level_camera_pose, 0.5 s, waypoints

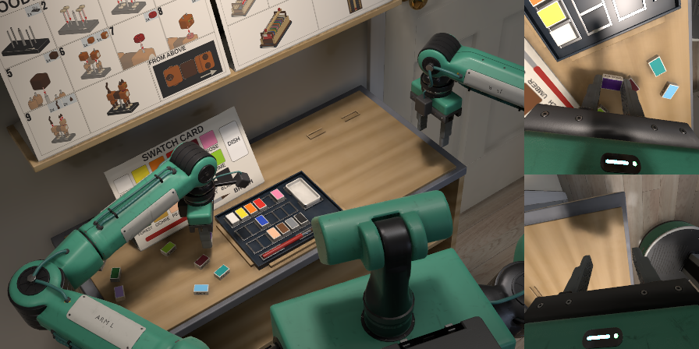R 280 1212 1350, 0 100 -1, 55 -1 -84, 60. L -220 1277 1139, 0 100 -1, 2 -1 -100, 29. Base. Camera 1331, -6 70 72, 100 8 0
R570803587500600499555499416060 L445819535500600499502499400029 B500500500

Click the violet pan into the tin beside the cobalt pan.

R570803588 L464819545500600500539500408018
